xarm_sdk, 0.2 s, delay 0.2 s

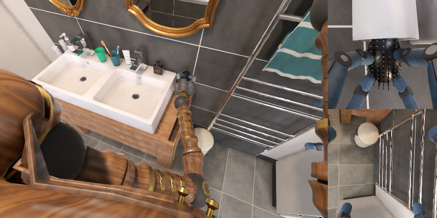R 521 -452 442, 35 40 -85, 77 -63 2, 195, tips 0 -110 179, 109 0 179, 0 109 179, -109 0 179. L 809 146 195, 93 16 -34, -35 68 -64, 54, tips 0 41 178, 31 -4 182, 1 -33 177, -39 2 178. Camera 102 23 927, 50 20 -84, 37 -93 0
right.set_servo_cartesian([520.5, -451.7, 441.7, 178.5, -32.1, 51.6])
right.set_gripper_position(850)
right.move_thumb(0.0, -109.6, 178.9)
right.move_index(109.4, 0.0, 179.0)
right.move_middle(0.0, 109.4, 179.0)
right.move_ring(-109.4, 0.0, 179.0)
left.set_servo_cartesian([809.2, 145.7, 194.7, -117.7, 43.5, -100.0])
left.set_gripper_position(237)
left.move_thumb(0.0, 40.7, 178.2)
left.move_index(30.6, -3.7, 181.7)
left.move_middle(1.0, -33.4, 177.4)
left.move_ring(-38.9, 2.3, 178.2)

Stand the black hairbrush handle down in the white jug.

right.set_servo_cartesian([520.6, -451.6, 441.6, 178.4, -32.1, 51.6])
left.set_servo_cartesian([809.0, 145.3, 194.9, -117.6, 43.5, -100.0])
left.set_gripper_position(249)
left.move_thumb(0.0, 41.7, 178.2)
left.move_index(31.7, -3.9, 181.8)
left.move_middle(1.1, -34.5, 177.5)
left.move_ring(-40.0, 2.6, 178.3)
